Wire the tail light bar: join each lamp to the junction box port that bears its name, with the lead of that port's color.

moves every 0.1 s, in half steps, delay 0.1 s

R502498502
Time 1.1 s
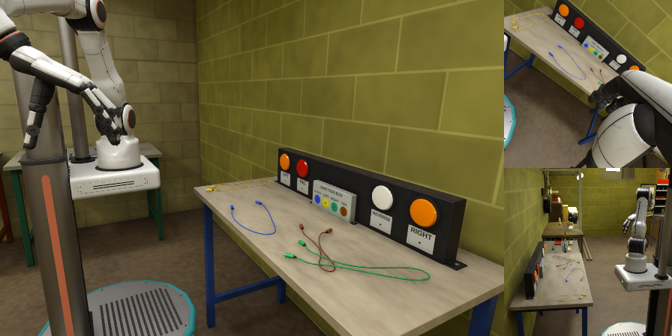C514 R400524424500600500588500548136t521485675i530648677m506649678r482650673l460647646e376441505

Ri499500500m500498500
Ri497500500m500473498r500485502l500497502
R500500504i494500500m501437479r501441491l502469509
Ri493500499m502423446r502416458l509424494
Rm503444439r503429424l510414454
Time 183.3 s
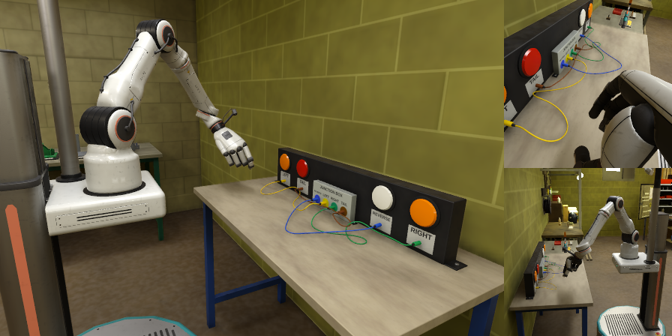C514 R496578585538589525545506411033t521529661i522605662m509562605r486557594l470556584e422455524

hold
R500498498
hold
hold
hold
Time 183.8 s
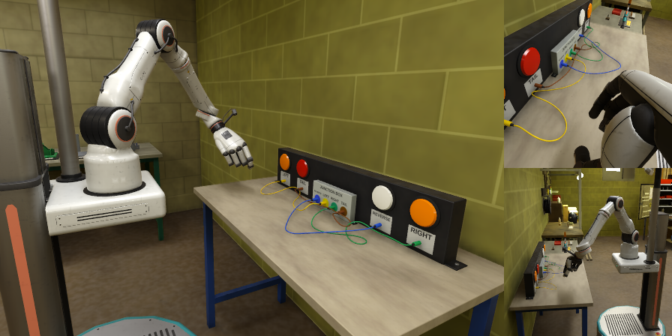C514 R496578585537590524545505411033t521529661i522605662m509562605r486557594l470556584e422455524

hold
hold
hold
hold
hold
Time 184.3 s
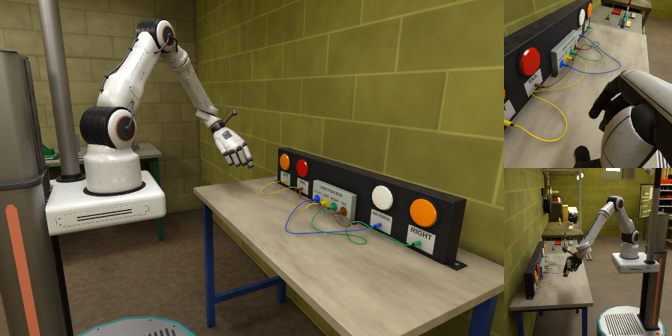C514 R496578585537590524545505411033t521529661i522605662m509562605r486557594l470556584e422455524

done
